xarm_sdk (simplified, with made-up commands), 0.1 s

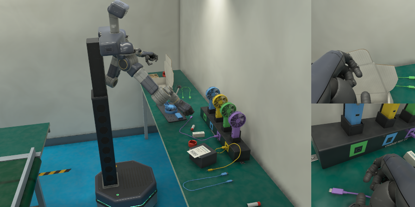R 498 -135 55, 31 26 -91, 63 -77 -1, 11, tips 17 28 106, 18 66 108, 6 43 74, -10 40 66, -21 39 60. L 352 349 305, 44 -16 -88, -86 -34 -37, 17, tips 17 -25 106, 17 -70 108, 6 -44 74, -10 -40 66, -22 -39 59. Base. Camera -78 -1961 1051, 16 89 -43, 98 -20 -4
right.set_servo_cartesian([498.0, -134.7, 55.2, -179.6, -24.1, 39.1])
right.set_gripper_position(99)
right.move_thumb(17.3, 28.3, 106.5)
right.move_index(17.6, 65.7, 107.6)
right.move_middle(5.9, 43.2, 74.1)
right.move_ring(-9.6, 40.2, 66.3)
right.move_little(-21.4, 39.1, 60.1)
left.set_servo_cartesian([351.6, 349.4, 305.0, -157.3, -17.0, -75.2])
left.set_gripper_position(150)
left.move_thumb(16.6, -24.6, 106.2)
left.move_index(16.9, -69.6, 108.1)
left.move_middle(6.4, -43.5, 74.2)
left.move_ring(-10.3, -40.4, 66.0)
left.move_little(-21.7, -39.5, 59.2)
base.move(0.0, 0.0, 0.0)

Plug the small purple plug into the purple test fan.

right.set_servo_cartesian([508.0, -126.3, 43.0, -179.6, -24.1, 38.9])
right.set_gripper_position(100)
right.move_thumb(17.2, 28.1, 106.6)
right.move_index(16.8, 65.8, 107.9)
right.move_middle(5.8, 43.2, 74.3)
right.move_ring(-9.6, 40.2, 66.4)
right.move_little(-21.3, 39.1, 60.2)
left.set_servo_cartesian([351.8, 349.5, 304.9, -157.2, -16.9, -75.2])
left.set_gripper_position(153)
left.move_thumb(16.3, -24.3, 106.4)
left.move_index(16.8, -70.0, 108.2)
left.move_middle(6.4, -43.5, 74.3)
left.move_ring(-10.3, -40.3, 65.3)
left.move_little(-21.5, -39.5, 59.2)
base.move(0.2, 0.0, 0.0)
